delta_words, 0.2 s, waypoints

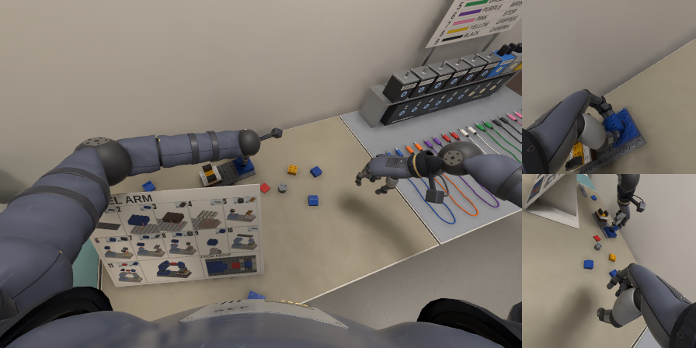R 322 563 317, 0 100 0, -86 0 50, 26, tips 15 18 124, 15 75 125, 6 44 74, -10 40 66, -21 39 60. L -68 626 474, 0 100 0, 43 0 -90, 26, tips 15 -25 124, 23 -66 125, 6 -66 125, -10 -43 56, -22 -42 51. Base. Head 2 57. Camera 691, 0 84 54, 100 0 0

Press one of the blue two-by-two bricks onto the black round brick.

R right 0 open 1t500500500i500500500m500500499r500500499l500500500 L down 1 open 2t500502500i501498500m500498500r500501500l501502502 B500500500 E499500
